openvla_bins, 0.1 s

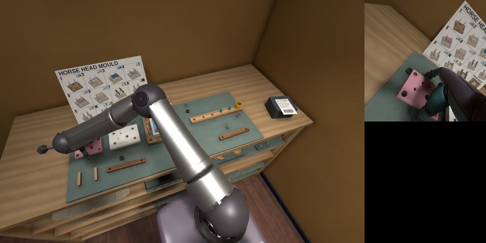R -455 122 807, 0 62 78, -33 -74 59, 96, tips 15 -12 123, 23 106 124, 6 107 125, -10 40 66, -22 39 59. Base. Camera 751, 0 -62 -78

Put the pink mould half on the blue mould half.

128 128 128 128 128 128 255 128 128 128 128 128 128 128 128 128 128 128 128 128 128 128 128 128 128
